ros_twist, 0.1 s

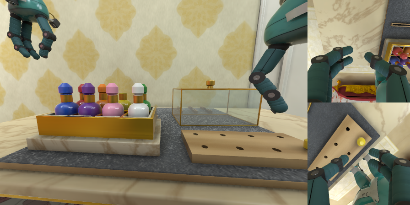R 337 -194 897, -9 -5 -99, -69 -71 10, 39, tips 0 -29 146, 12 28 147, -12 27 146. L 465 373 1021, 1 -1 -100, 0 -100 1, 22, tips 0 20 145, 12 -19 146, -12 -19 147. Base. Head 5 8. Camera 181 8 918, 99 9 -14, 9 -100 0

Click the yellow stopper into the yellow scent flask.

right_twist: {linear: {x: -0.004, y: -0.038, z: -0.056}, angular: {x: 0.03, y: 0.00, z: 0.00}}
right_gripper: {position: 0.039}
right_thumb: {thumb_x: 0.000, thumb_y: 0.000, thumb_z: 0.000}
right_index: {index_x: 0.000, index_y: 0.000, index_z: 0.000}
right_middle: {middle_x: 0.000, middle_y: 0.000, middle_z: 0.000}
left_twist: {linear: {x: 0.000, y: 0.000, z: 0.000}, angular: {x: 0.00, y: 0.00, z: 0.00}}
left_gripper: {position: 0.022}
left_thumb: {thumb_x: 0.000, thumb_y: 0.000, thumb_z: 0.000}
left_index: {index_x: 0.000, index_y: 0.000, index_z: 0.000}
left_middle: {middle_x: 0.000, middle_y: 0.000, middle_z: 0.000}
cmd_vel: {linear: {x: 0.000, y: 0.000}, angular: {z: 0.00}}
head: {pan: 0.00, tilt: 0.00}
